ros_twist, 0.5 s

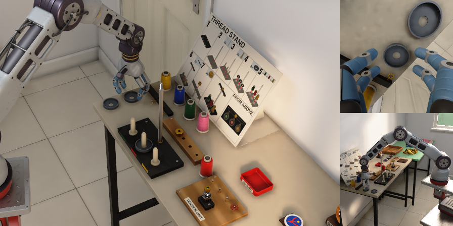R 707 -498 38, 0 0 -100, 59 81 0, 65, tips 19 -40 146, 18 40 146, -18 40 146, -18 -40 146. Camera -892 -281 1363, 73 -17 -66, -20 -98 3

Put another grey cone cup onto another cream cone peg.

twist: {linear: {x: 0.000, y: 0.000, z: -0.040}, angular: {x: 0.00, y: 0.00, z: 0.00}}
gripper: {position: 0.029}
thumb: {thumb_x: 0.001, thumb_y: 0.021, thumb_z: -0.002}
index: {index_x: 0.000, index_y: -0.025, index_z: -0.002}
middle: {middle_x: 0.000, middle_y: -0.025, middle_z: -0.002}
ring: {ring_x: 0.000, ring_y: 0.025, ring_z: -0.002}
